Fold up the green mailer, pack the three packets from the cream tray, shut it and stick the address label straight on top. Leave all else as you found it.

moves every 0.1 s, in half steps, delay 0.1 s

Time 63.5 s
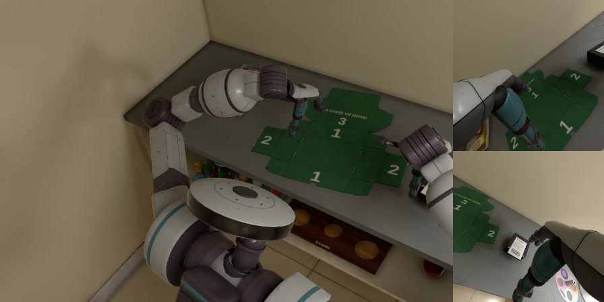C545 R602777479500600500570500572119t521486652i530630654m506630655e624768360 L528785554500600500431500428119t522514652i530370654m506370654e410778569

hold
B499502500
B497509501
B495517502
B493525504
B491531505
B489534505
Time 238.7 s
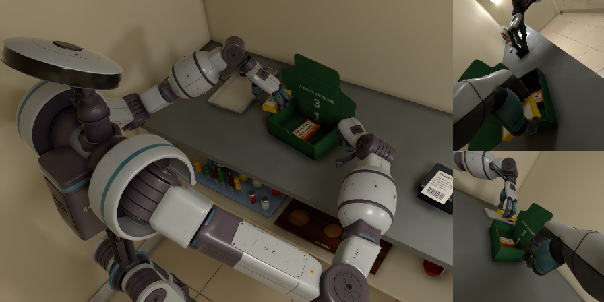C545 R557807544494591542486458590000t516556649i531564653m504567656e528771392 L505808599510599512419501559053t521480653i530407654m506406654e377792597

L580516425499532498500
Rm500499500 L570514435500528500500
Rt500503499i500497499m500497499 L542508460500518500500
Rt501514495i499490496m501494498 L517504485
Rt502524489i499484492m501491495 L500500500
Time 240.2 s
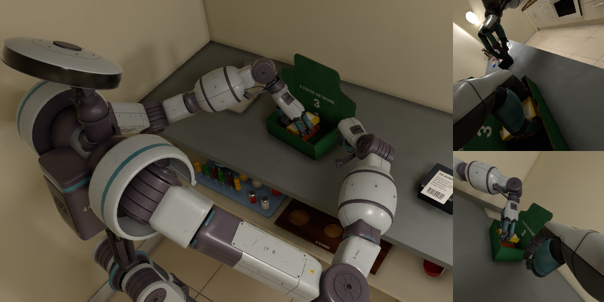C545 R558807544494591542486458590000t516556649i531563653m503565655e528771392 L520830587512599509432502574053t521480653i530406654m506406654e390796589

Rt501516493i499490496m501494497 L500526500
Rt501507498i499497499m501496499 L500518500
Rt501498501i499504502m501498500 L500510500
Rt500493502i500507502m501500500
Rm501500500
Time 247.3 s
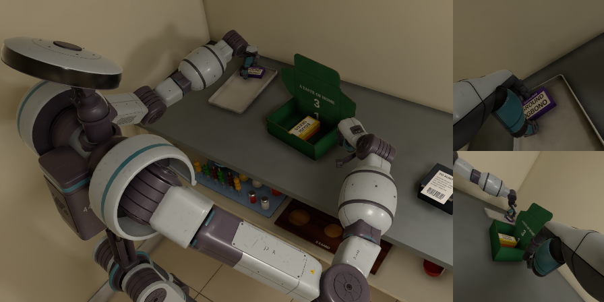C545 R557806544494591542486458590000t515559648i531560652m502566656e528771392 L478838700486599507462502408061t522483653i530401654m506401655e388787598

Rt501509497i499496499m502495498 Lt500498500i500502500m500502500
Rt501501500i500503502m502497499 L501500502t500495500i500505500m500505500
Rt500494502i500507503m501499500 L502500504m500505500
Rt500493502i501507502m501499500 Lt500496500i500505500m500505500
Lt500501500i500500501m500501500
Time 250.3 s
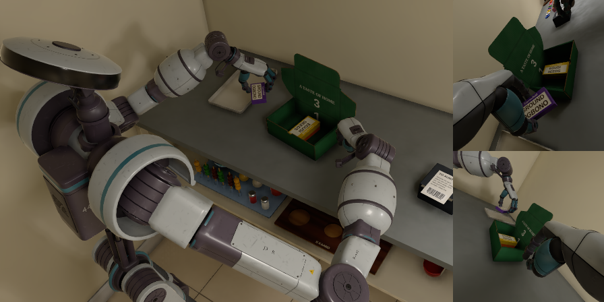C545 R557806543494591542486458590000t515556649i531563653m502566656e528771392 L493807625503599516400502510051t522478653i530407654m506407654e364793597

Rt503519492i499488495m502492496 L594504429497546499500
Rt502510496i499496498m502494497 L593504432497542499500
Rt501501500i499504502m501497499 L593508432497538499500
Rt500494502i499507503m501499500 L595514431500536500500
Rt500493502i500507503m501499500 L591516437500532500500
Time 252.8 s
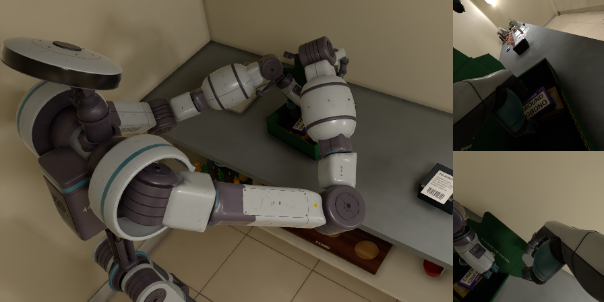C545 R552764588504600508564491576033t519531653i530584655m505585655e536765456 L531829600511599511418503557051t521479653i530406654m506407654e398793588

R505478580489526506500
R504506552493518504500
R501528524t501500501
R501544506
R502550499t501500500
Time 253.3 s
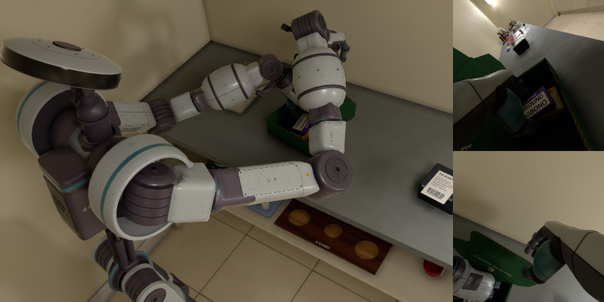C545 R552767597502600503572496569033t521531654i530584655m505585655e532762472 L531829600511599511418503557051t521478653i530406654m506407654e398793588

R502542499
R501524502
hold
hold
R501500502498500501500
hold
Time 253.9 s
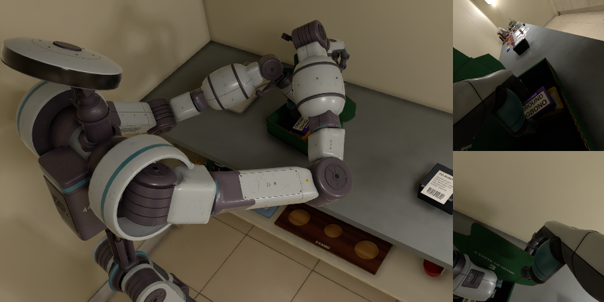C545 R552772597503600503572496569033t521531653i530584655m505585655e531765471 L531829600511599511418503557051t521478653i530406654m506407654e398793588

Lt502490499m500502500
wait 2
R503500501
R504498503
R505498504
hold
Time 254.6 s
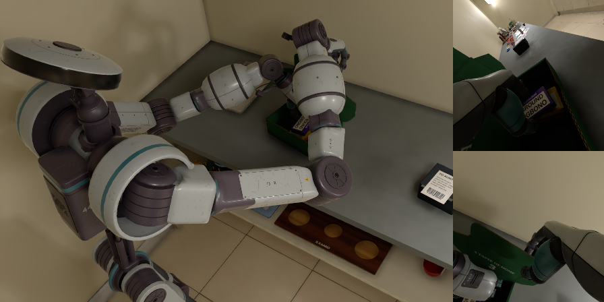C545 R553772597503600503572496569033t521531653i530584655m505585655e531764471 L531829600511599511418503557052t521478653i530406654m506406654e398793588

hold
hold
Rt500503500i500495499m501496499
Rt500505500i500494499m501494499
Ri500494500
Rt500504500m500496500
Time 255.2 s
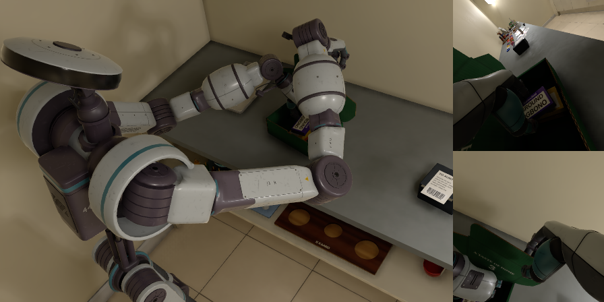C545 R553772598503600503572496569023t521536653i530579654m506580654e531764471 L531829600511599511418503557051t521478653i530406654m506406654e398793588

Rt500504500i500496500m500496500
Rt500504500i500495500m500496500
Rt500504500i500495500m500496500
Rt500504500i500495500m500496500
Rt500504500i500494500m500496500
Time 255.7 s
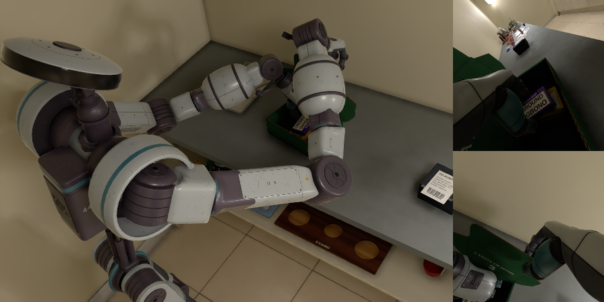C545 R553772598503600503572496569011t521541653i530572655m506574654e531764471 L531829600511599511418503557051t521478653i530406654m506406654e398793588

Rt500504500i500494500m500496500
Rt500504500i500494499m500496500
Rt500504500m500496500
Rt500502500i499499500m500496500
Rt500501500m500499500
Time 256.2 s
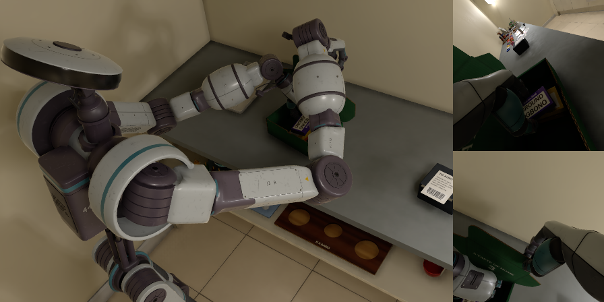C545 R553772598503600503572496569001t521546654i530567655m506567654e531764471 L531829600511599511418503557051t521478653i530406654m506406654e398793588

Rt501510497i499493498m500499499
Rt502520492i499486494m500495497
Rt503528488i499481491m500492496
Ri500481491
Ri501480491m501492496
hold
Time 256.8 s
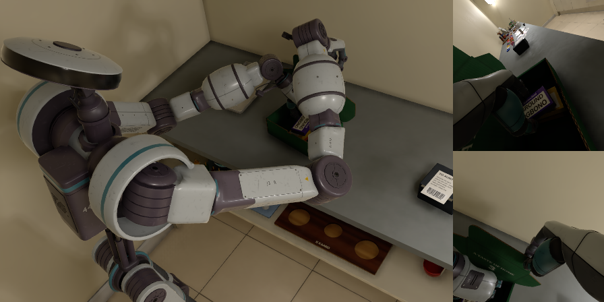C545 R553772597503600503572496569000t523548653i533565654m506566653e531764471 L531829600511599511418503557051t521478653i530406654m506406654e398793588

Ri496482492
hold
hold
R486506489516500483500e503522458
R475512477531500468500e502550420
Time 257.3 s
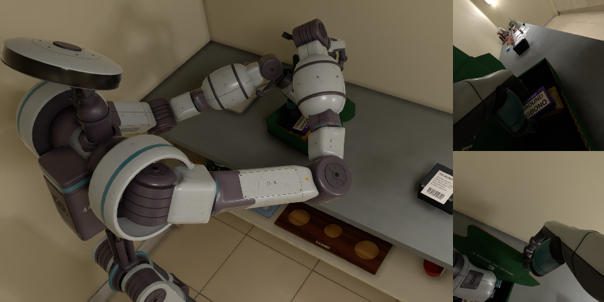C545 R553772597506600505572492569000t523548653i533565655m507566653e532765469 L531829600511599511418503557051t522478653i530406654m506406654e398793588

R468518469540500459500i495481491m500493497e494568402
R472524472540500459500e486572408
R478528480542500458500e478570414
R485534483540500459500e471570418
R490540485540500459500e461572425
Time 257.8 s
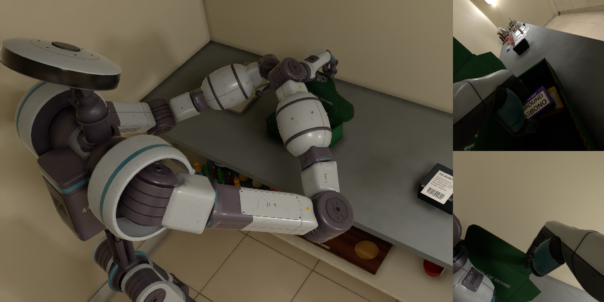C545 R547773592543581541559441556000t521550652i525567655m506568654e528781448 L530829600511599511418503557051t522478653i530406654m506406654e398793588

R494544488540502459500e453576434
R495550491542502458500e445578441
R499554494539502457500
R503556496538500460500
R503550496536500461500e440562475
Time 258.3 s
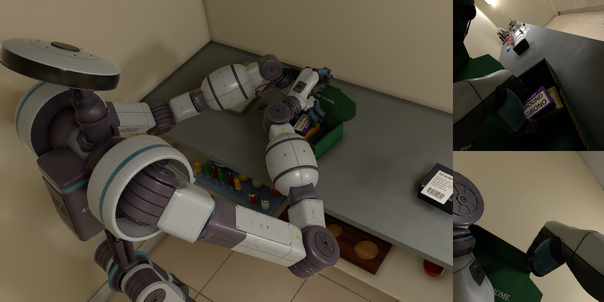C545 R545779591564548560535412533000t521551651i525567655m506568655e515798435 L530829600511599511418503557051t522478653i530406654m506406654e398793588

R503544496534502465500e452546486
R504540498531502468500e466530500
R506540499529502469500e477518507
R505536497525500474500t503519493i504483494m500493497e486510512 Lt501493499i500505499m500502500
R500508496504500495500t501506498i502495498m500498499 Lt500498500i500502500m500501500
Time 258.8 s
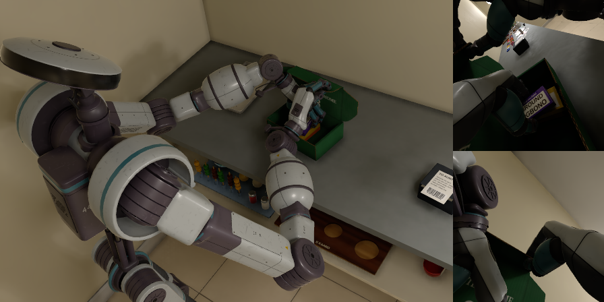C545 R545786590572510568507401507000t522551652i528568655m506569655e507805435 L531829600512599512418503557052t521478653i530406654m506406654e398793588

R495478491481500521500t499500500i499500500m501500500 Lt500501500i500499500m500500499
R491454491466500535500t499499500m500500499e487512484 L499508503m500499500
R492450493465500536500i498500500m500501500e494506497 Lt500501500i500499500m500499500
R491450487467498533500t499499499i499500499e514488502 Li500499500m500499500
R488448477474498527500t500497500i499502499m500503500e538468499 Lt500503500i500496500m500497500
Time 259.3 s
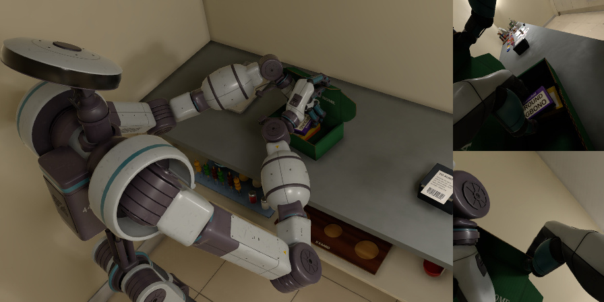C545 R543777588566542562531409529002t521548652i525569655m506570655e507806433 L530829600511599511418503557055t521480653i530405654m506404654e398794588

R490460458479496520500t500492500i500509499m500507499e543460474 L493482499t500508500i500492501m500493500
R493480438483492511500t500488501i503512500m500509500e540460441 L484448495t500507500i500490501
R512498422484484504500t500487501i503512500m500510500e547446399 L464420496499498498500t500504500
R531522412479476504500t500488501i504510500m500510500e556422368 L444420500497496495500t500499500i500501500m500500501
R550542413477472503500t500488500i502509500m500511500e559404362 L422444518492492488500t500502500i500499500m500497500
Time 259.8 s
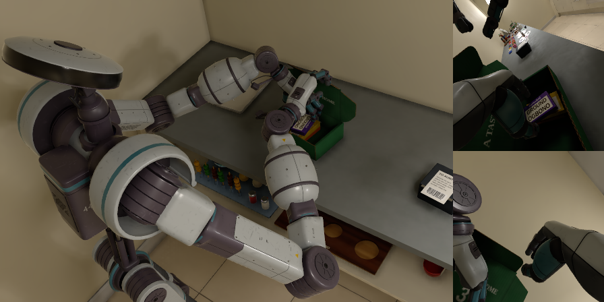C545 R544774572555558560535419547030t521533653i528584654m506583654e518794415 L524816600513599511417504556069t521486653i530396655m506398654e392792592

R562546423477472503500t500488500i502510500m500511500e554392373 L410458540486486478500t500503500i500499500
R575554453479476502500t500488500i501511500m500511500 L401478558481482472500
R589552485482482500500t500488500i501511500m500511500 L397482567481480467500
R597552513484488499500t500489500i500511500m500511500 L399482570481480467500e376538474
R603552526486492498500m500508500 L398488568481480467500e382538464
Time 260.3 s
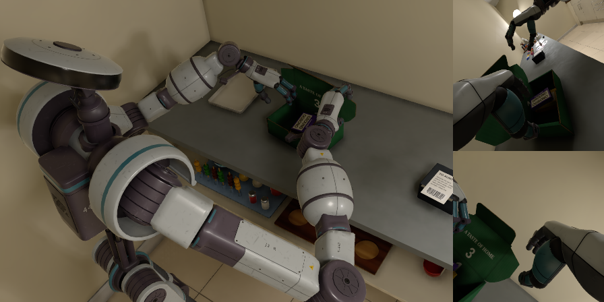C545 R562786563545568558525428565067t521514653i530601654m506601655e528774398 L502807612535594502414531541074t521489653i530395655m506395654e363800591

R590542535490496498500 L406486566481480467500e395536457
R572530544493498499500 L410484566483478466500
R546518555 L439482565489468470500
R535506563 L477476564497458472500
R524504564e510500567 L520474560504448478500
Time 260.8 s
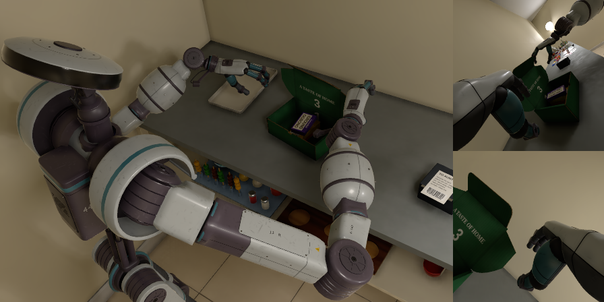C545 R578792574544571555523432570074t521511653i530605654m506605655e533772411 L486802629558581503419557516074t521489653i530395655m506395654e344808581

R526502563500500500500 L545472558509442482500e546544445
R519502549 L562468556512440485500e585552434
R508506525 L565472552511444487500e615556418
L563476544510454488500e622542426
L560480534507470492500e605520450
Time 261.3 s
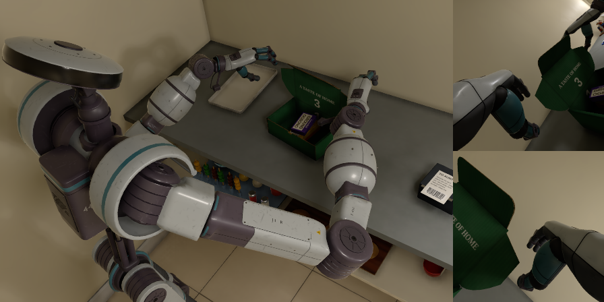C545 R582792584544571555523432570074t521511653i530605654m506606655e535771421 L500794644559572535427567485074t521489653i530395655m506395654e364819565

L560494525505484497500e583502477
L561500522e568492496
L561502522
L560504521
L548502514
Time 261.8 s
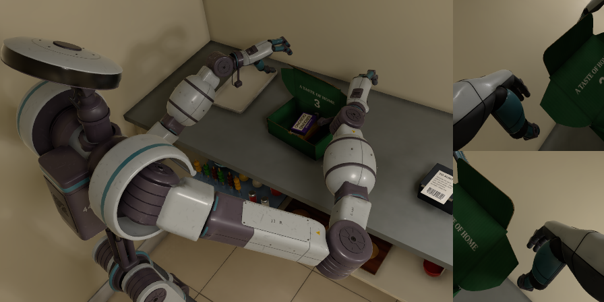C545 R582792584544571555523432570074t521511653i530605654m506606655e535771421 L516793650558571541429568482074t521489653i530395655m506395654e380817565

L525498505
hold
hold
hold
hold
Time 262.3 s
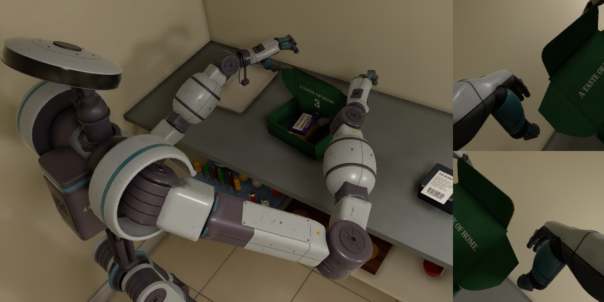C545 R582792584544571555523432570074t521511653i530605654m506606655e535771421 L518793650558571541429568482074t521489653i530395655m506395654e383816565

hold
R500502500
R500502500
hold
R500502500
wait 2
R491502509 L512502492e498498505
R480502517 L520502483e496496509
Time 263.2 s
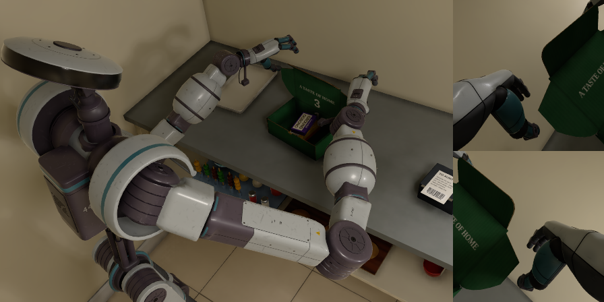C545 R582793584544571555523432570074t521511653i530605654m506606655e535771421 L518793650557571541429568482074t521489653i530395655m506395654e383816566

R471502517 L521502476
R471500508 L513500473
R470502498 L503500467e489508492
R464502492 L492500463e471506501
R461500491t502500500 L488500463e470508495
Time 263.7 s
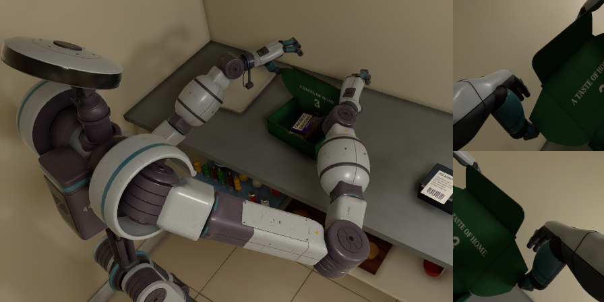C545 R574793585544571555523432570074t518510653i530605654m506606655e533774422 L521793643557571541429568482075t518490653i530395655m506395654e381817565

R457498495 L492500459499500498500t504499501e487514480
R456500498t507502501 L496500457t507498501
R454502503t510505501 L501502454t509496501
R459500508t510505501 L507500456t511495501e499512476
R462502513t509504501 L513504460e494506488
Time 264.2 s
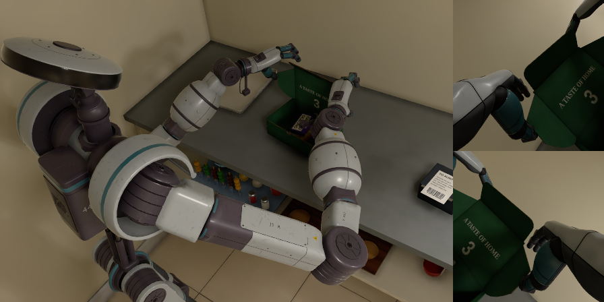C545 R564793585544571555522432570075t521510653i530605654m506606655e532777420 L519793633558571541429568482075t520491653i530395655m506395654e378820561

R462502517 L515504463t507496501e497506490
R461502520 L517504462e500506491
R464506514504500498500t502502500i501501500 L514506461e495504494
R470506507504500495500t501502500 L511504465503500496500t501499500e492506488
R473514496508500494500t500501500 L501510470505500493500e484514474
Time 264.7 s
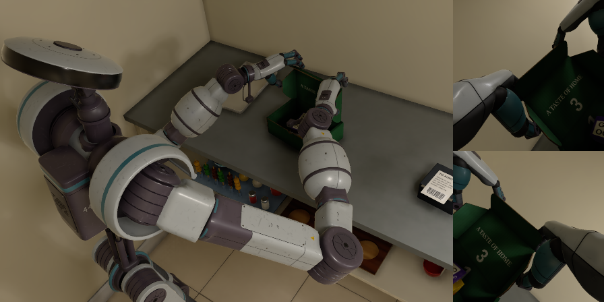C545 R556794588544570556522431569074t525511654i530606654m506606655e529782423 L522793625558571541429568482073t525489654i530395655m506395654e376820560

R476522488513500491500i500500501 L490520476508500489500t500499500e476522463
R476528481518500486500t500501500 L480524479510500484500t500499500e465524458
R478526480521500485500 L477526478512500480500e457526452
R477526478524500481500i500499500 L477528478515498477500t500500499e456524449
R477528478526502480500t501500500i500498500 L478530480517498476500e457522448
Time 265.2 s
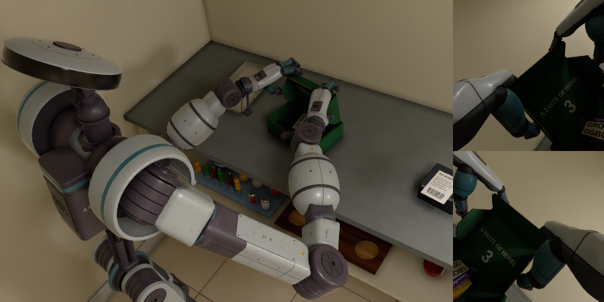C545 R551798584550558564514421560074t522512653i530607655m506606655e514798417 L518797619566560546438578488073t523488654i530395655m506395654e367826550

R481526481524502481500t500499500 L480524483516500478500t500501500e466518457
R484520486521502485500 L484520486513500482500e474514464
R487514489519500485500e339602533 L487518489512500485500t501501500
R491514491516500487500t501499500i499498499 L488518490512500485500t501501500i500501500
R493514495511498490500 L486520491512500485500
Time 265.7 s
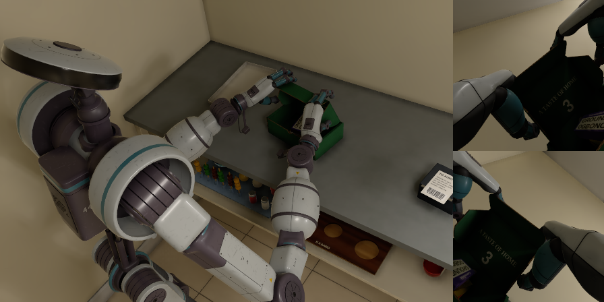C545 R546801580557537573502410544075t521510653i530605655m506606655e480822421 L514802615574541553453588498074t521489653i530394655m506395654e360829542

R495512496508498494500i500501500e312566602 L486520491511500486500
R494516485506498495500e320544604 L488520490510500484500i500502500
R495518478504498498500t502502500e384522560 L490516494509500486500t502501500
R494518480496492505500e486504489 L494510497503500494500
R498504488488488508500e574488435 L496500502500500500500
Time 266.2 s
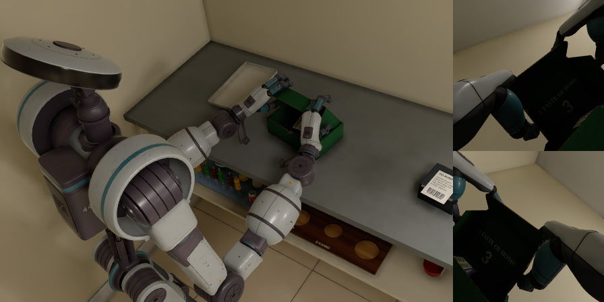C545 R544805577556533576498409541075t521510653i530606655m506606655e449832436 L511805613578529555463593505075t521490653i530394655m506395654e357830538

R503498487487486509500e589482432 L501496502t503500501
R502500490487486509500e555486463 L500498500497500504500
R498500492485484510500e529492487 L496498502
R495498491480480513500t499500500e529492499 L489484510488504508500t500497500m500503500
R498500483467468519500i500498500e555484497 L478460523472512524500t499493499m500507500
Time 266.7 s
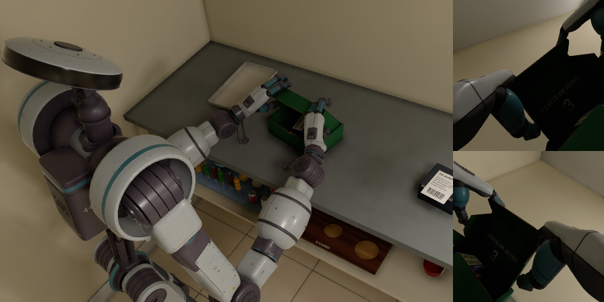C545 R543805575541548577499416554075t522511653i530607655m506606655e463829427 L510804613578534553459591502075t522491654i530395655m506395654e356829540

R503500480458460524500e594468494 L470434525458514537500t499490499m500509500
R510500484454456524500 L471428517456506545500t500489500m500510500e476444627
R512506494453456522500 L480438501455498548500t500490500m500505500e509448610
R519508502454454515500i501497500 L487438493458490549500t500497500m500505500e534438618
R523514510453452509500i501496500 L493444486458484549500t500498500e554426623
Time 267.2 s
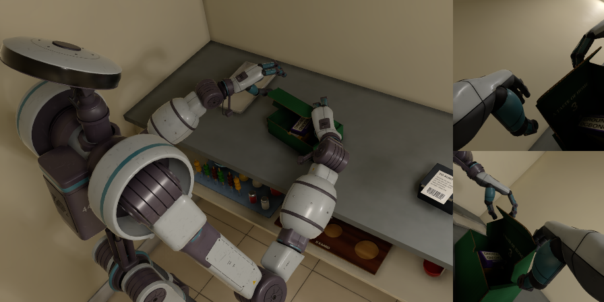C545 R543806571508576564491437577075t522511653i529607655m506606655e491817428 L504791616563570534433571477055t521477653i530395655m506407654e354817569

R526516520451450505500 L501454477460482550500t500502500i500501500m500499500e584432601
R524512526453454504500i500496500 L517468462464484548500t500498500i500504500m501500500
R517510520466466504500i500496500 L539492437467486546500t500499500i500502500m500501500
R510506511481482503500 L557506419471488544500t500497500i500504500
L569516406476490541500i500507500
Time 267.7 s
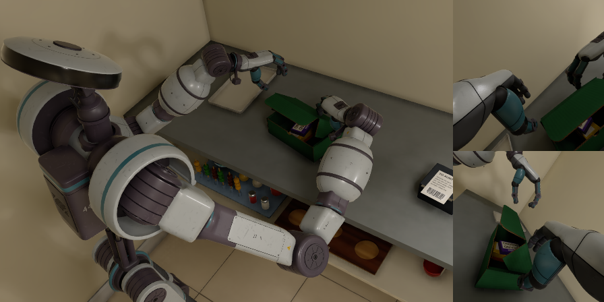C545 R548810574487593533464464586074t521511653i530605654m506606655e514799443 L507785605525596514418529451052t521476653i530398655m506409654e381805582

R501498497497498499500 L570524408480492535500i500510500
L568536413485496528500i501500500e601476477
L558540429488498520500t500495500i500500499m500502500e563472499
Ri501497500 L534526462t500500501i500503500m500500501e528476510
L511510487t500500499i500502500m500501500e506490508
